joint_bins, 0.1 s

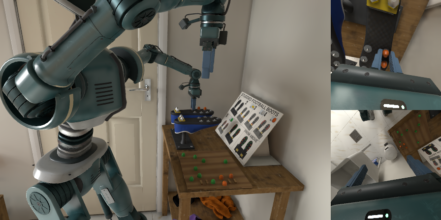R joints 129 2 -97 71 129 -97 69, 414 53 487, 0 0 -100, 0 100 0, 110. L joints 23 100 -52 72 110 -65 -6, 282 689 167, 1 0 -100, -39 92 0, 20. Torso joints 437. Base. Camera 475 -613 583, -26 91 -32, 96 28 2

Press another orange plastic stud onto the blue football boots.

128 128 128 128 128 128 128 255 128 128 128 128 128 128 128 65 128 128 128 128
